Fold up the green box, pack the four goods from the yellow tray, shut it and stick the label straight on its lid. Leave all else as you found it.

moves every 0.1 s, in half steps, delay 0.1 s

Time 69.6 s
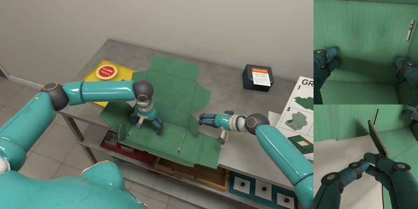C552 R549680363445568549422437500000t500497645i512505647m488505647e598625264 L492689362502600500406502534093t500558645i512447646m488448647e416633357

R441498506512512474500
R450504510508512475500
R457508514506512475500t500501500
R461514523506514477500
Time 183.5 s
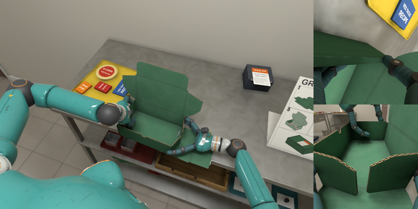C552 R522684351407515534534497594126t500415639i512583641m488580643e582663258 L475678375516577562495438578057t500536645i512463647m488461647e392628356

Rt500505503i500497502m500499500 Lt500486497
Rt500503502i500500501m500502499 Lt500487498
Rt500502501i500501500m500503499 Lt500488498i500503500
Rt500501501m500503499 Li500502500
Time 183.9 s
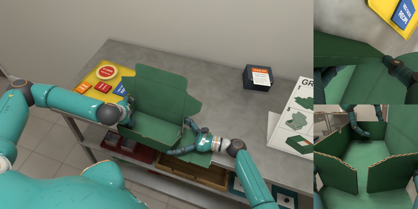C552 R522684351407515534534497594126t500415639i512583641m488579643e582663258 L475678375516577562495438578057t500536645i512462646m488461647e392628356

Rt500501500 Lt500489499
Rt500501500m500502499 Lt500489499
Lt500490499i500501500
Rt500501501i500499500 L495518497493500502500t500490499
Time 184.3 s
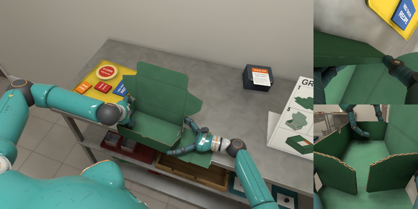C552 R522684351407515534534497594126t500413638i512585640m488583641e582663258 L475678375516577562495438578058t500537645i512463646m488461647e392628356

R498502500 L494518499494498501500t500491499
Rt500503502i500498501m500499500 L492516500494498499500
R499502498 L492514500494498499500t500492499i500500499
Rt500502501 Li500499500
Rm500501500 L496512501494498501500t500493500
